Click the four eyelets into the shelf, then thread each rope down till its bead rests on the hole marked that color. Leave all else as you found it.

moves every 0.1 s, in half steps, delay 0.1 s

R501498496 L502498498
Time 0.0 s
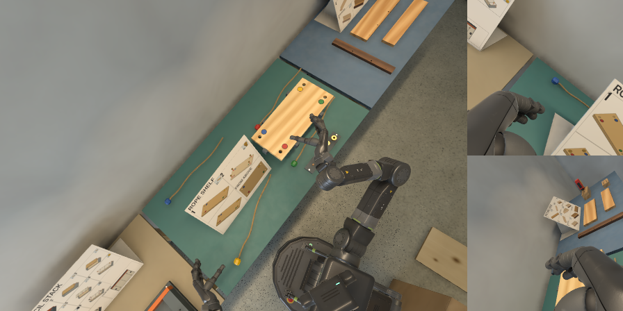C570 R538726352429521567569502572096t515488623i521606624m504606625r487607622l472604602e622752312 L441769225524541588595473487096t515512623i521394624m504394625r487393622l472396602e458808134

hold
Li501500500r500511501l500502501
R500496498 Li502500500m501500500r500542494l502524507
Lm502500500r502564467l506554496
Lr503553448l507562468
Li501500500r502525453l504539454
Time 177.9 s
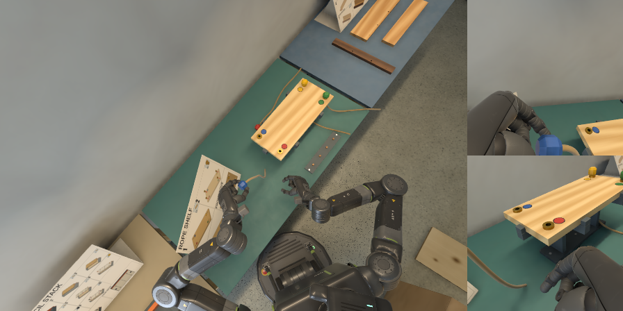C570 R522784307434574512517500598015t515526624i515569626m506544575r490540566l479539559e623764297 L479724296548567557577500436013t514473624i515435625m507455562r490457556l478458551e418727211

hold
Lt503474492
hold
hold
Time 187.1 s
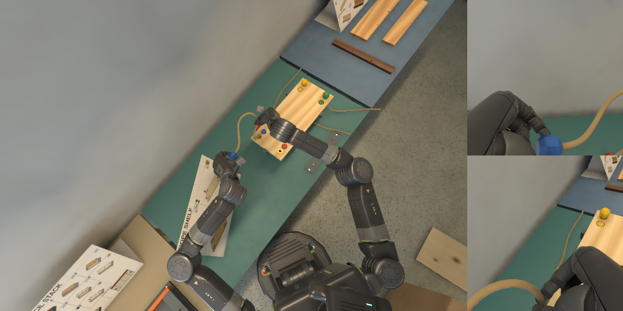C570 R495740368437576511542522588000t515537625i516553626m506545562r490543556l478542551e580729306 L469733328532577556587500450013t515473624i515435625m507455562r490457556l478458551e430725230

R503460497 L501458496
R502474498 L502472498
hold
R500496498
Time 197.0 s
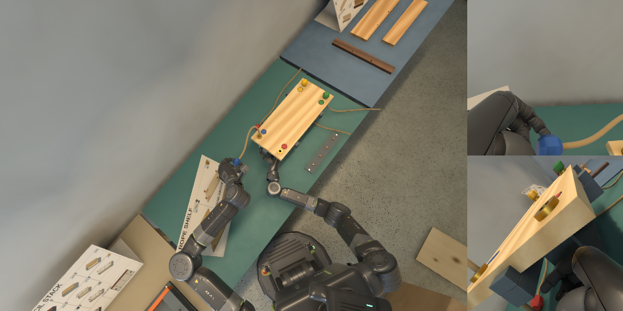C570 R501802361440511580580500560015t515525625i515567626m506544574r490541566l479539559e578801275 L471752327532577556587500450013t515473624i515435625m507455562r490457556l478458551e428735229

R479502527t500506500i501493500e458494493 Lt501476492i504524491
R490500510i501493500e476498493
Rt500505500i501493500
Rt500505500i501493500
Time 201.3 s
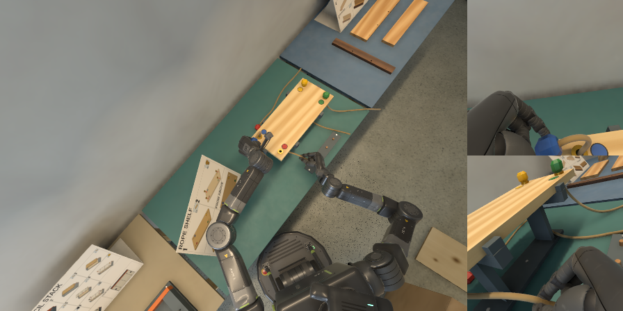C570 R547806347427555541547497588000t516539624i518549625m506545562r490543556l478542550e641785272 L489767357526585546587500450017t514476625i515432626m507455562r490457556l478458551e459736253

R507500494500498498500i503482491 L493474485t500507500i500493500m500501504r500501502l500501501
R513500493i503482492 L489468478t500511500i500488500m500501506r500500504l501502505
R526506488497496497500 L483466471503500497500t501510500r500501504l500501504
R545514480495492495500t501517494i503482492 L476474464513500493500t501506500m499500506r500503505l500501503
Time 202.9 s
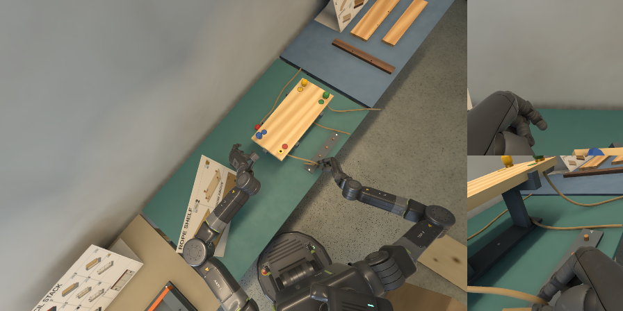C570 R567813340429564529538500593000t516538624i517548625m506545562r490543556l478542550e658767265 L481757343535570562587501450034t515487625i515420626m506456574r490460566l479461559e438739239

hold
hold
hold
hold
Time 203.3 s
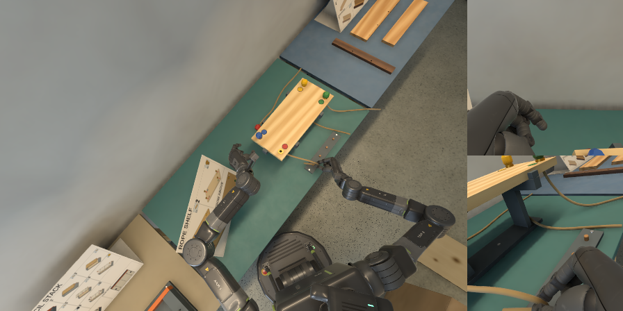C570 R566813340429564529538500593000t516538624i517548625m506545562r490543556l478542550e658767265 L481757343535570562587501450034t515487625i515420626m506456574r490460566l479461559e438739239

hold
Rt501517494i503484493 L475492481500504498500t500497500i500503500
R497496497t500508497i501494497m500499503r500499502l500499501 L452484465498508498500t500496499i500505499r500500499
R485492499t500493500i499515502m500499506r500499504l501498505 L426478449496510499500t500498500i500502500r500500499e442490441
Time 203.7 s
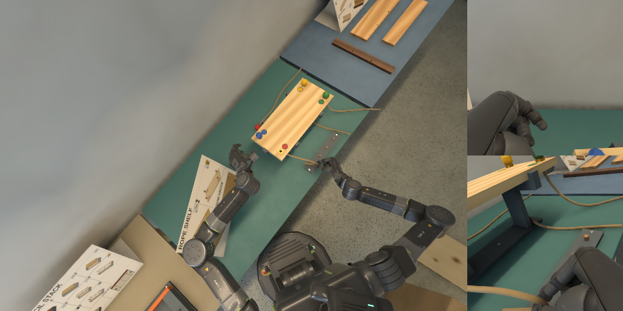C570 R567813340429564529538500593000t516538624i517548625m506545562r490543556l478542550e658767265 L480757342536570562586500449033t515486625i515420626m506456574r490460566l479461559e437739238

R474482502t500483500i498527502m500497509r500498508l500499506 L415474438496512499500t500496500i500505500e437486428
R482452502500500498500t500481500i498525500m500499508l500499505 L408472432496512499500t500500501i500499500r500500501e437488417
R496420499t500486500i499514499m500500505r500500504 L408472434496514499500r500500501e442490412
R490402500499500496500t500495500m500501503r500500502l500500502 L408472432496514501500t500501500
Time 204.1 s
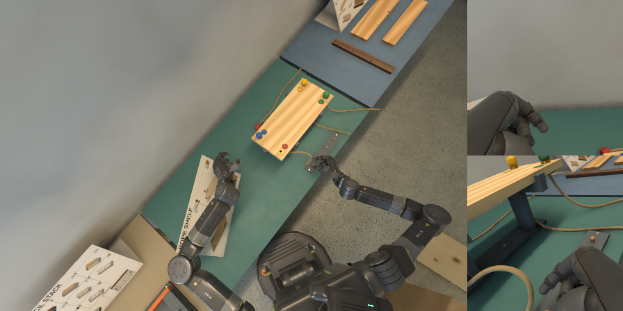C570 R563809340429564529538500593016t515525624i515570627m507542571r490541563l478540556e657768267 L464753331541571557582498443027t515482625i515424626m506456574r490460566l479461559e424737224

R470404504497502495500r500500502 L410474431496514501500
R455406510496502493500i500499500l501500502e461510545 L408472434494514499500
R449408511496502491500e445516557 L406474436494514499500
R448410513498502490500 L406472436496514499500
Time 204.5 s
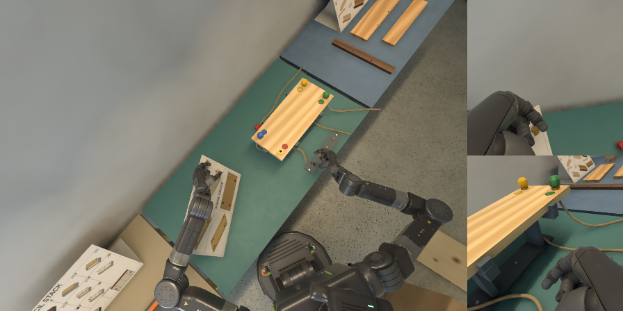C570 R559790341432567529539501592023t515520624i515574625m507543574r490541565l478540558e654764273 L446748317546573550576496436029t515483625i515422625m506456574r490460567l479461560e415736206

R447410511498502490500l500499501 L408474434496514499500
R450408513498502492500 L408472434496514499500
R452410512496502493500 L410474435494512499500
R461430508497502495500 L429480448496510501500
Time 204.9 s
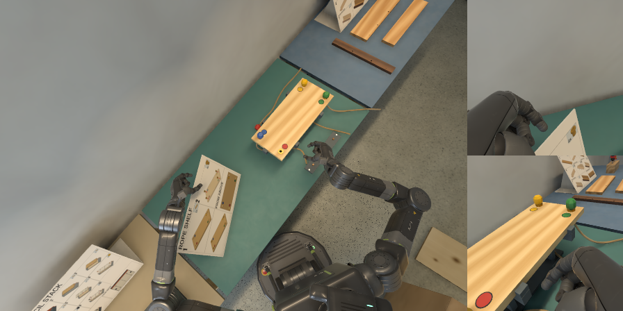C570 R548772344437572528540500592023t515520624i515573625m507543574r490541566l479539559e639767286 L427742304551574543570494429029t515483625i515422625m506456574r490460567l479461560e411735192

R473450506499502496500 L451484463498508500500
R488474503500502498500 L477490480
L494494493498502500500e500490498
hold
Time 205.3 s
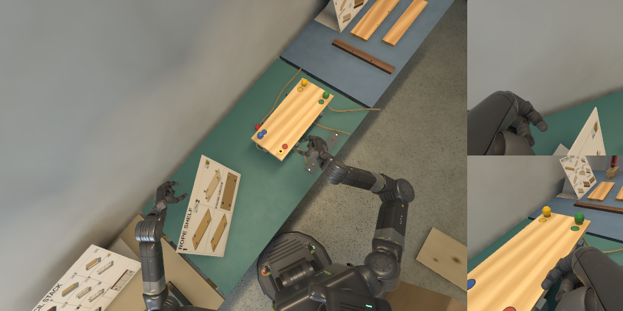C570 R542762346439575528541500591023t515520624i515573625m507543574r490541566l478539560e628765294 L415740296554575539566492425029t515483625i515422625m506456574r490460567l479461560e411735187

hold
hold
hold
hold
L504498499
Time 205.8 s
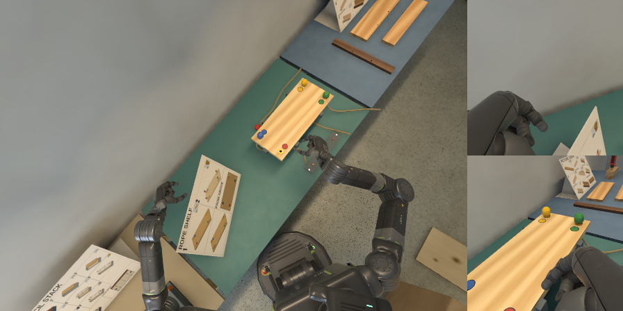C570 R542762346439574528542500591023t515520624i515573625m507543574r490541566l478539560e628765294 L415739296554575538566491425029t515483625i515422625m506456574r490460567l479461560e411734187

R504498499
L504498499
hold
hold
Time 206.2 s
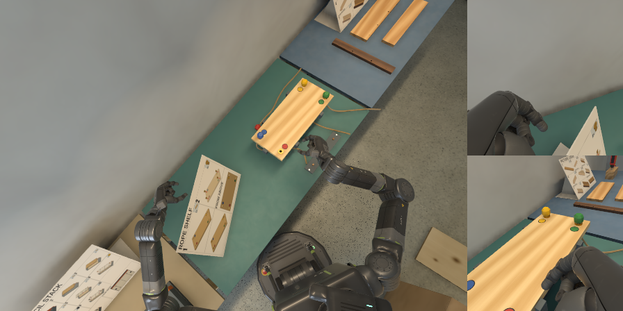C570 R542762346439574528542500591023t515520624i515573625m507543574r490541566l478539560e628765294 L416740296554575538566491425029t515483625i515422625m506456574r490460567l479461560e411734187

hold
B502498499
R502498498 B507492495
B515483488
B523473482
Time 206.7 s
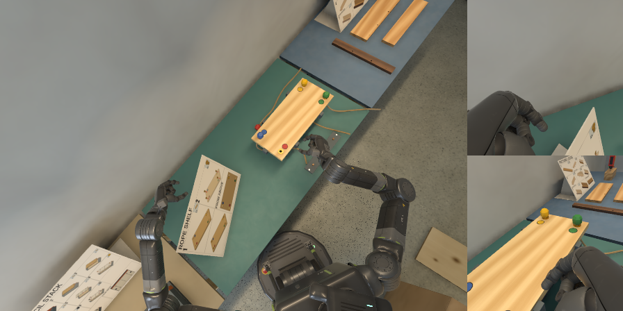C570 R544761347440574529542499591023t515520624i515573625m507543574r490541566l478539560e630765295 L417739299554575538565492424029t515483625i515422625m506456574r490460567l479461560e411734189

B530465477
B536458473
B540453469
B543449467
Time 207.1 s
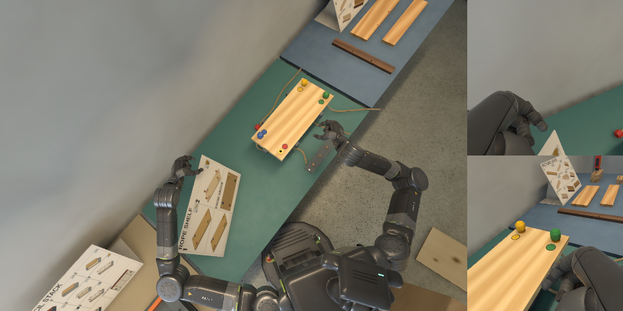C570 R564762366442574533549500587023t515520624i515573625m507543574r490541566l478539560e643765305 L434739327556575534559492420029t515483625i515422625m506456574r490460567l479461560e418734214

B544447466
B544448466
B542451467
B538455470
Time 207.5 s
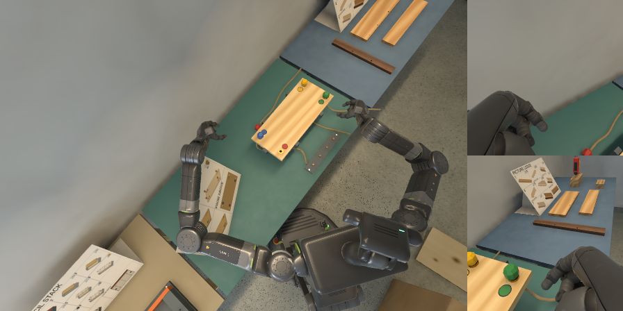C570 R596762392446574539558500581023t515520624i515573625m507543574r490541566l478539560e671765324 L462740367560575527550491414029t515483625i515422625m506456574r490460567l479461560e437734260

B533460474
B528467479
B521476484
B513485490
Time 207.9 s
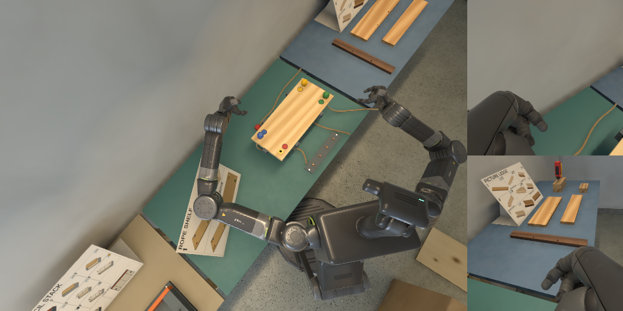C570 R617762405448574542563500578023t515520624i515573625m507543574r490541566l478539560e686765332 L482739388561575524545492411029t515483625i515422625m506456574r490460567l479461560e448734283

B506494496
hold
hold
hold
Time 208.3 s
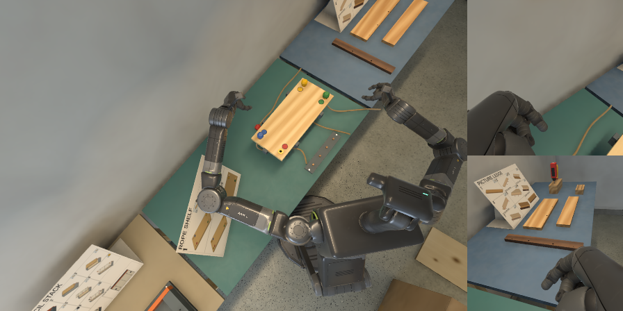C570 R618761405448574543564500577023t515520624i515573625m507543574r490541566l478539560e688765333 L483739390562575523544492411029t515483625i515422625m506456574r490460567l479461560e450734286

hold
hold
hold
hold
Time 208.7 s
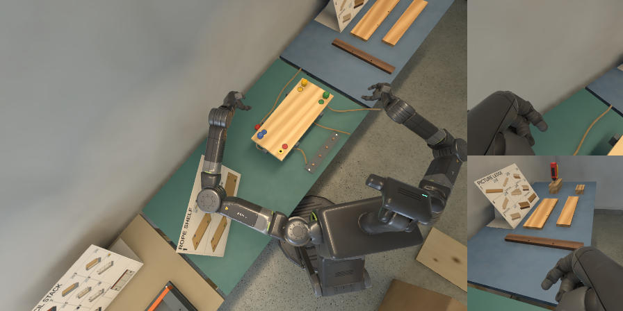C570 R618762406449574542564500577023t515520624i515573625m507543574r490541566l478539560e688765333 L483740391562575523544491411029t515483625i515422625m506456574r490460567l479461560e450734286

hold
L496524501498504498500
L493552508494510499500
L489584515491516498500
